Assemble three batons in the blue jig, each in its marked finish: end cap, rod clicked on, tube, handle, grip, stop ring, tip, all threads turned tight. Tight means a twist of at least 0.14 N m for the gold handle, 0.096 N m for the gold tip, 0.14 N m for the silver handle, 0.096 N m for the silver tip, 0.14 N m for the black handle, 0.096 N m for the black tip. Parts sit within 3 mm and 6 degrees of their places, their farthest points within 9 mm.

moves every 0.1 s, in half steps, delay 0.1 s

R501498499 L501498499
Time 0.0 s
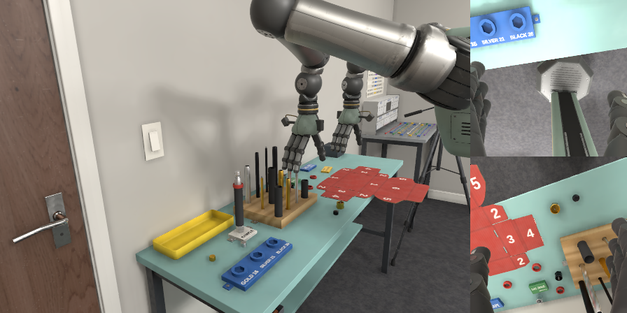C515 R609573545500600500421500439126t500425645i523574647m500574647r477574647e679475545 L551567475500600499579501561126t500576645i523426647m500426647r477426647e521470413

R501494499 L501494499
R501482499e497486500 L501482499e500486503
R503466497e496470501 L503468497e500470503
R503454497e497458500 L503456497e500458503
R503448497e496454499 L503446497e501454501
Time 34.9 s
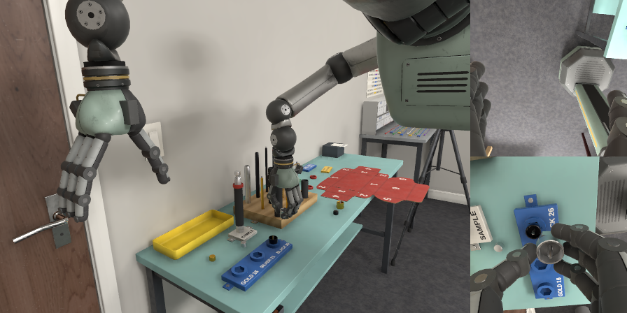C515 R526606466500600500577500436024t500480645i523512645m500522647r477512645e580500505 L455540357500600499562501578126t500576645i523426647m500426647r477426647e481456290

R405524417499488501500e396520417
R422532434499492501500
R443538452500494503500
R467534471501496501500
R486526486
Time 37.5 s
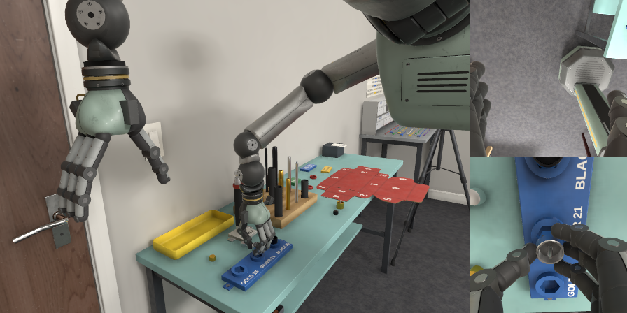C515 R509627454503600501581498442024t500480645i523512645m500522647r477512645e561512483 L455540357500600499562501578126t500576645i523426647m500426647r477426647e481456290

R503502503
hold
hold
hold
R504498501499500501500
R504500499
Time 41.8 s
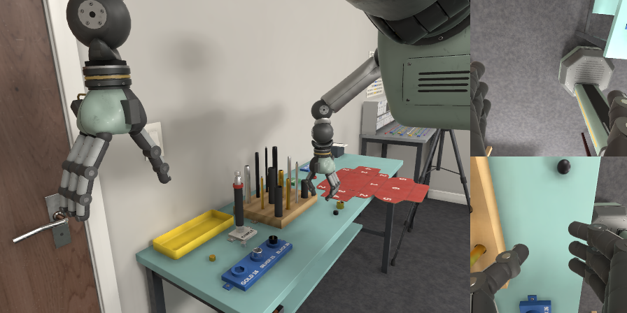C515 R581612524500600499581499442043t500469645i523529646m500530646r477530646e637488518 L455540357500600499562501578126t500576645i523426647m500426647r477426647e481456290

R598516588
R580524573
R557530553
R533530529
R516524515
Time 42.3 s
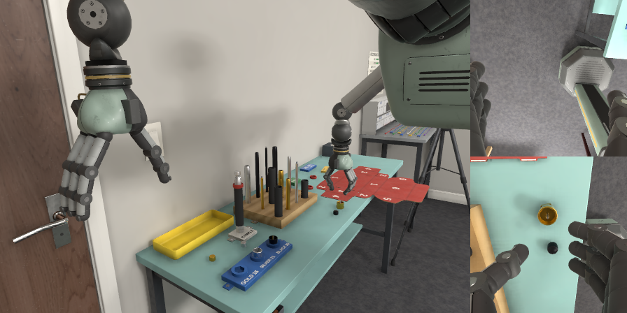C515 R602619545500600499582499442043t500469645i523530646m500530646r477530646e643491516 L455540357500600499562501578126t500576645i523426647m500426647r477426647e481456290

R504512504501500501500
hold
hold
hold
hold
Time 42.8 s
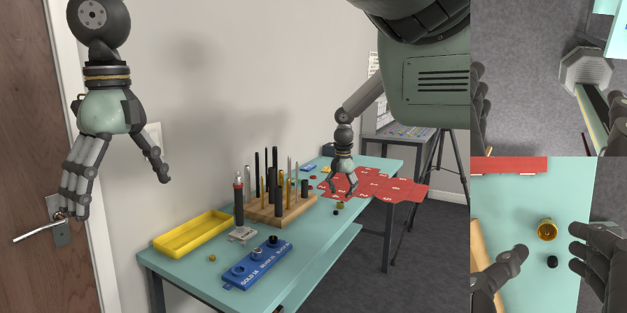C515 R603621546500600500582500442043t500469645i523530646m500530646r477530646e643491516 L455540357500600499562501578126t500576645i523426647m500426647r477426647e481456290

hold
R500498497
R499498496
hold
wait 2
R501506499
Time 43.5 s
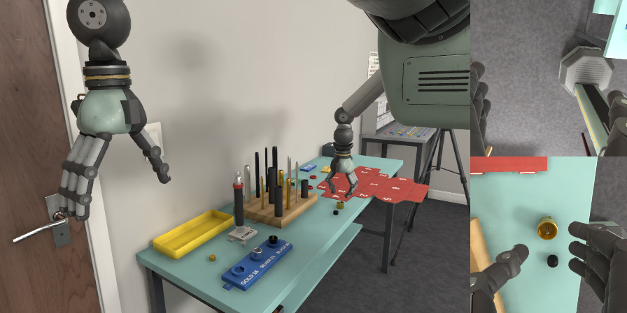C515 R603621545500600500582500442043t500469645i523530646m500530646r477530646e643491516 L455540357500600499562501578126t500576645i523426647m500426647r477426647e481456290

R503516500
R503528500
R503536500
R501540499
R501538499
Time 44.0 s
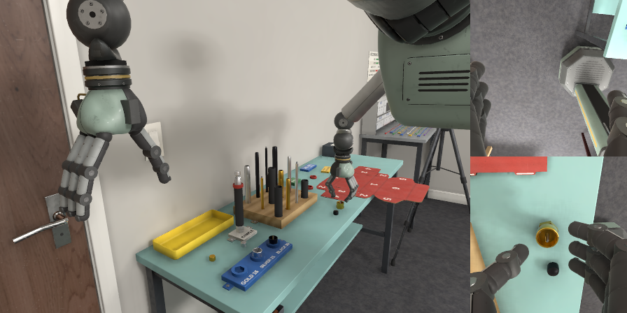C515 R603629546500600500582500442043t500469645i523530646m500530646r477530646e638497516 L455540357500600499562501578126t500576645i523426647m500426647r477426647e481456290

R501530499
R500520500
R501508499
hold
hold
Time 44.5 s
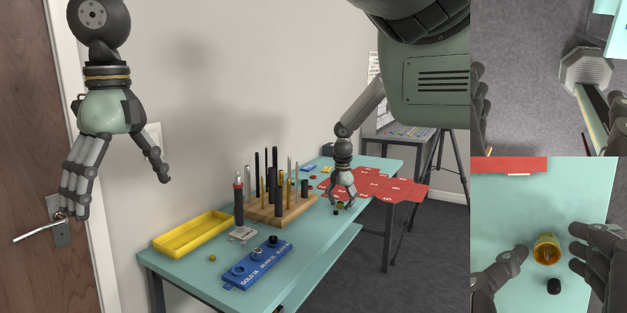C515 R603635546500600500582500442043t500469645i523530646m500530646r477530646e636500515 L455540357500600499562501578126t500576645i523426647m500426647r477426647e481456290

R500498497500502500500t500503500i500497500m500497500r500497500
Rt500507500i500494500m500493500r500494500
Rt500510500i500491500m500490500r500491500
Rt500510500i500490500m500490500r500490500
Rt500503499i500499500m500499500r500499500
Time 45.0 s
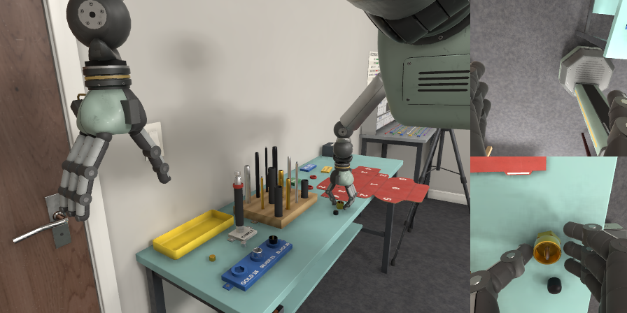C515 R603635545500600500581500441026t500477645i523520646m500521647r477520646e635500515 L455540357500600499562501578126t500576645i523426647m500426647r477426647e481456290

Rt500506498i500498500m500498499r500498500
Rt500510496i500498499m500495498r500498499
Rt500509497
Rt500508498i500496499m500492498r500496499
R500496497m500491498
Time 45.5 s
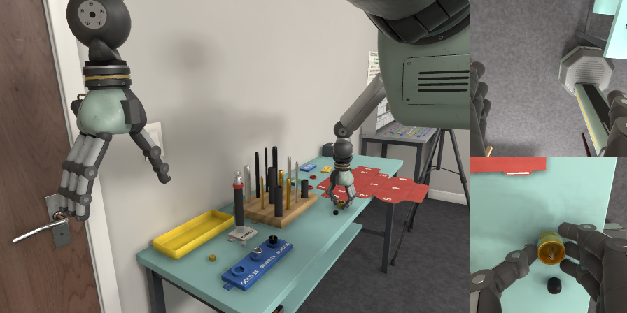C515 R603635545500600500581500441024t500481644i523518645m500523647r477518645e635500515 L455540357500600499562501578126t500576645i523426647m500426647r477426647e481456290

R497486494m500490498e496488504
R491472489i500498500m500489497r500498500
R473458470
R454448449t500507498
R430446428500502500500
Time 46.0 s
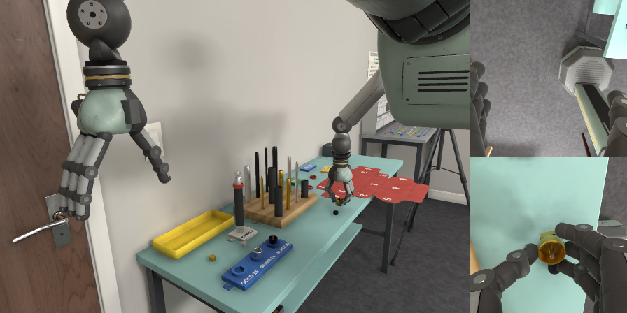C515 R597627539500600500581500441024t500481644i523515645m500523647r477516645e638494517 L455540357500600499562501578126t500576645i523426647m500426647r477426647e481456290

R415452413500506500500
R405460403500506500500
R402466400499504499500e436502507
R400472399499504499500e421504506
R400474399500506500500e412512501
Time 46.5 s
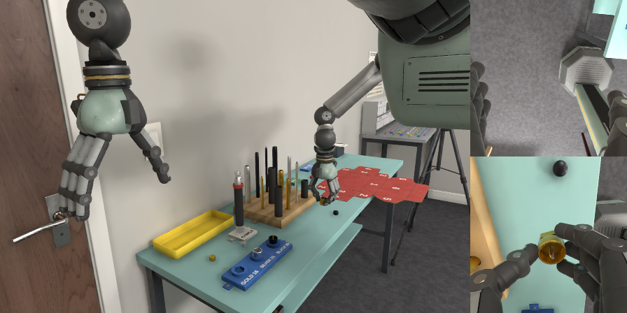C515 R571616513500600500578500438024t500481644i523515645m500523647r477515645e626493518 L455540357500600499562501578126t500576645i523426647m500426647r477426647e481456290

R403478399500506500500e407514495
R402480400500506500500i500499500m500488497r500499500e397516488
R399480397e391518479
R402482400500504500500e388516471
R402484400500506500500
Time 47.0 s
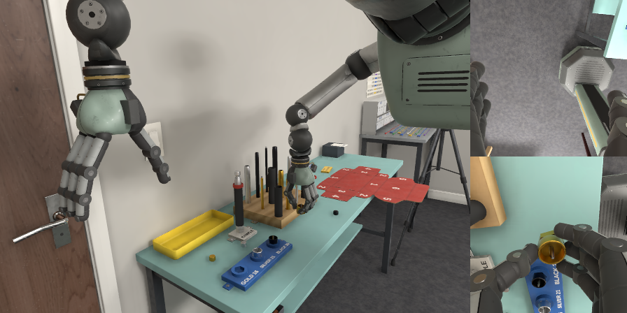C515 R541611483500600500575500433024t500481644i523515645m500523647r477515645e599497514 L455540357500600499562501578126t500576645i523426647m500426647r477426647e481456290

R402486400500506500500
R399488397499506501500
R402492400500506500500
R402496400501506501500
R402500397
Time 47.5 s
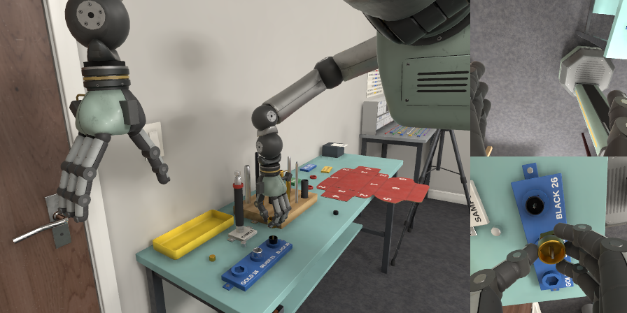C515 R515609457500600500571500430024t500481644i523514645m500523647r477514645e569503496 L455540356500600499562501578126t500576645i523426647m500426647r477426647e481456290

R409506404500504500500
R413514411499506501500e419514394
R435526433
R454534452
R476530473t500507498m500487496
